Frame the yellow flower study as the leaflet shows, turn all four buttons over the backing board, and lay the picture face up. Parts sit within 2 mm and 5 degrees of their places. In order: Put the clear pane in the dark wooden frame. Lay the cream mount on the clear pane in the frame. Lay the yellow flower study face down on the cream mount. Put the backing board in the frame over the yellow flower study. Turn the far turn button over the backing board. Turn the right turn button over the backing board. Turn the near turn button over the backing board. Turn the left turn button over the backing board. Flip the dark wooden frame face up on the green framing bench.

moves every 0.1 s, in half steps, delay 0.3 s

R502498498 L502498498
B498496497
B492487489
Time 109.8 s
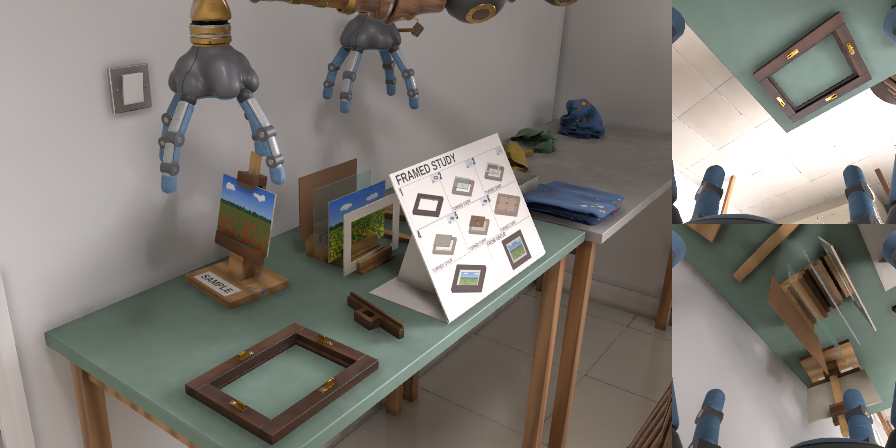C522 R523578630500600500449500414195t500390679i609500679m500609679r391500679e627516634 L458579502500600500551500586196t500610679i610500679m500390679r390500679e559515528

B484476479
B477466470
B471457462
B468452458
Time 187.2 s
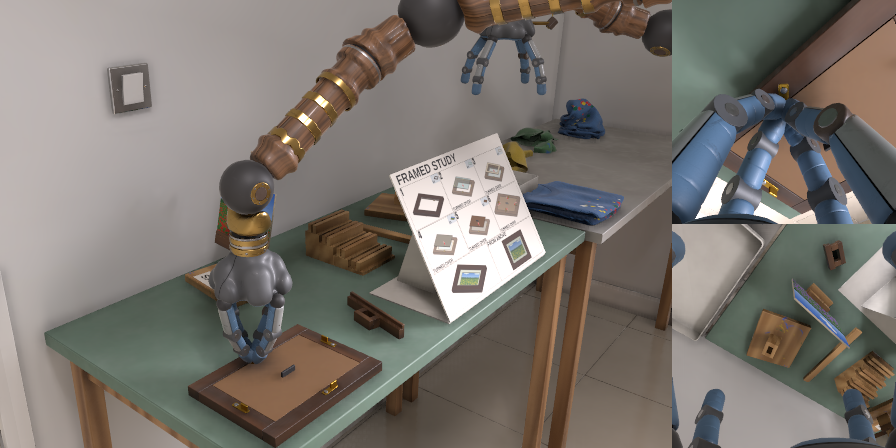C522 R608578675500600500429500430195t500390679i609500679m500609679r391500679e704547669 L469655490499600500556501583000t500508680i512502680m501492681r489498681e543525534

L517524514501422497500e507520506
L513522514501434497500m499511495r513502493
L507520506501480497500t500498497i495498496m499505496r507502495
L503516501504524498500t500508499i503497498m498495498r497502497
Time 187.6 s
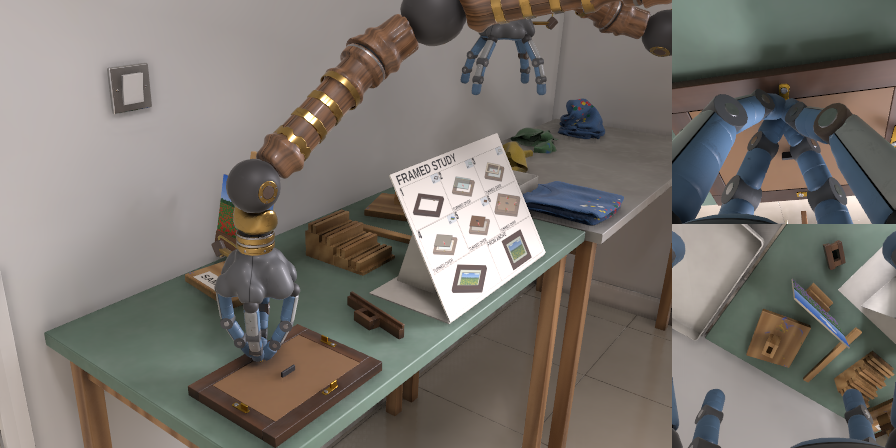C522 R608578675500600500429500430195t500390679i609500679m500609679r391500679e704547669 L472655491499600500499500600000t500508680i512502680m501492681r489498681e544525537

L501506497504532498500t500513500i508497500m498486500r491502498
L501492497502522499500t500515501i508498500m498488498r491502498e495494493
L503476497500512500500t500509500m498489499r493501500
L506466499t500493499i496500500m499505499r504500500
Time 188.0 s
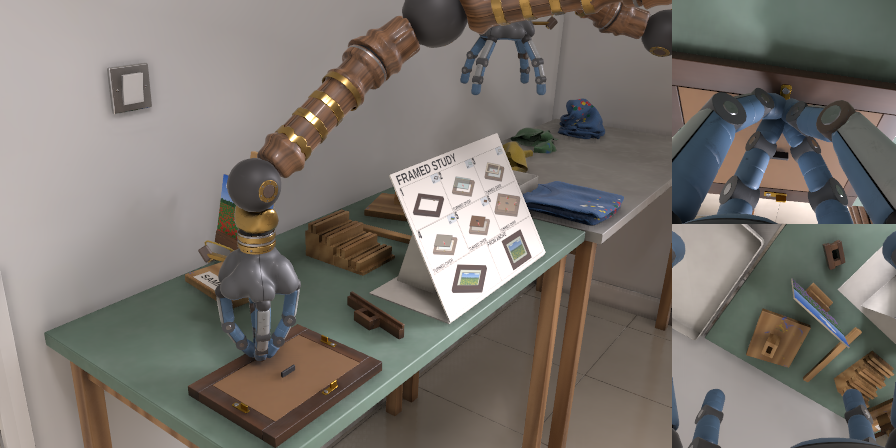C522 R608578674500600500429500430195t500390679i609500679m500609679r391500679e704547669 L472655492500600499481500598000t500509679i513502679m502490680r488498680e545525538

L518476507t500493499i496500500m500503500r504500500
L537486515i495500500r505500500
L562484532t500495500i495500500m500505500r505500500e526472550
L580476544i495500500r505500500e537456565
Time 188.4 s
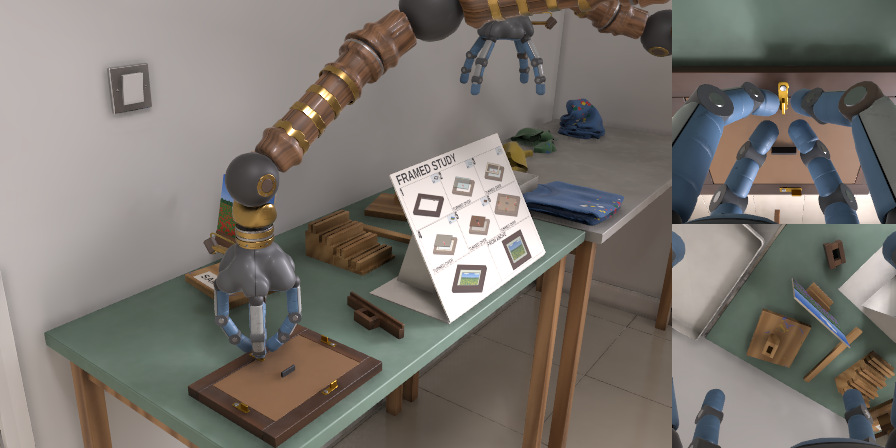C522 R607578675500600500429500430195t500390679i609500679m500609679r391500679e704547669 L472652492500600500492500600022t500520679i519500679m500479678r481500679e545522539

L590472546t500495500i495500500r505500500e546460572
L588474543t500494500i494500500m500505500r506500500e548470566
L564482531t500494499i493500499m500506499r507500499e544498553
L538492518m500507499e535522537
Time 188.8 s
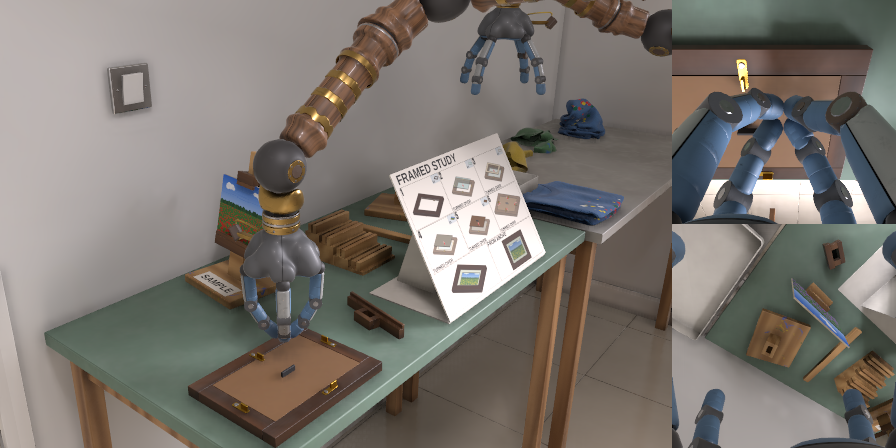C522 R607578674500600500429500430195t500390679i609500679m500609679r391500679e704547669 L484648498499600500492500600007t500512679i513500679m500486679r487500679e550514549

L518500506i494501497m500505498r506501497
Lt500492496i490501495m500508495r510501495
Lm500508495
hold
